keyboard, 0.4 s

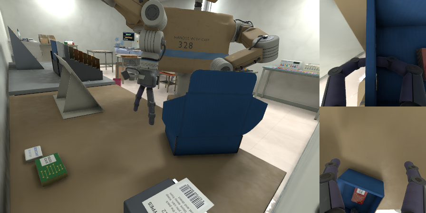R -40 234 499, -7 98 -17, -45 12 89, 126, tips 0 -75 146, 0 74 147. L 296 343 541, 14 82 -56, -98 4 -19, 4, tips 0 12 129, 0 -9 130. Base. Camera 352, 3 38 93, 100 -8 0

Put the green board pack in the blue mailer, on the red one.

R> a88 f5 s62 k5 q6 j11 x1 L> x4
